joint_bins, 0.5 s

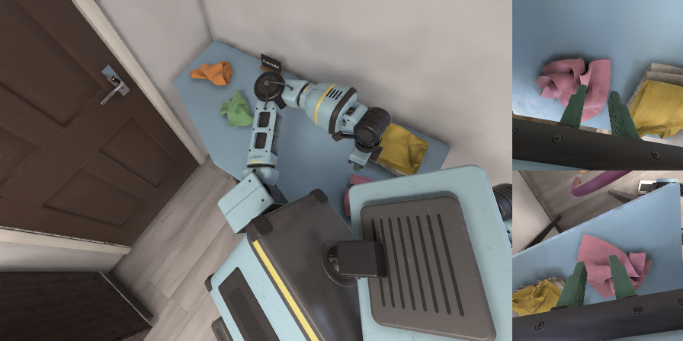R joints 128 24 -75 99 102 -100 -24, 481 -59 978, -4 13 -99, -98 -19 2, 31. L joints 144 52 -90 122 109 -88 3, 427 187 979, 6 -13 -99, 93 37 1, 31. Torso joints 324. Base. Camera 23 52 1746, 13 38 -92, 84 -54 -10

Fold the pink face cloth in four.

121 121 110 129 111 140 166 62 114 120 116 130 107 135 148 71 128 128 128 128
